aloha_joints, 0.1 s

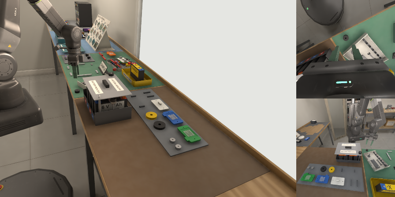R joints -18 29 113 -1 38 54, 413 46 963, 0 0 -100, 58 81 0, 40. Torso joints 519. Base. Camera -27 -1010 1433, 60 64 -48, 75 -66 8
[-0.316, 0.506, 1.966, -0.009, 0.668, 0.944, 0.37, 0.519, 0.000, 0.000, 0.000]

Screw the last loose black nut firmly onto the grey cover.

[-0.324, 0.611, 1.991, 0.006, 0.540, 0.696, 0.37, 0.519, 0.000, 0.000, 0.000]
